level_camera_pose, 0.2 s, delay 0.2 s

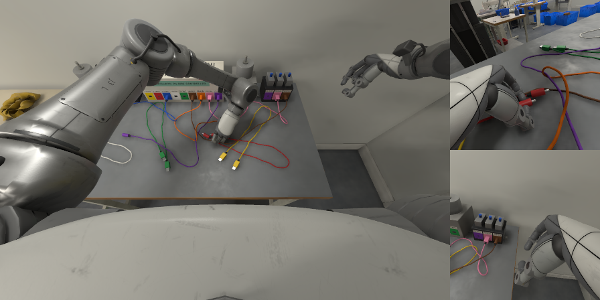R 389 343 412, -33 94 9, 26 0 96, 13, tips 16 30 122, 18 71 123, 7 47 80, -11 44 71. L -48 570 373, -39 91 11, 27 0 96, 0, tips 18 -39 119, 19 -64 120, 7 -47 77, -11 -43 69. Base. Head 0 62. Camera 1390, 0 88 47, 100 0 0
R597586353467594509526500596013t500500500i500500500m500500500r500500500 L488643343461591511527500596000t500500500i500500500m500500500r500500500 B500500500 E500500

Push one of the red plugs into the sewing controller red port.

Ri499500500r500500499 L488643343461591511527500596003t499499501i500502501
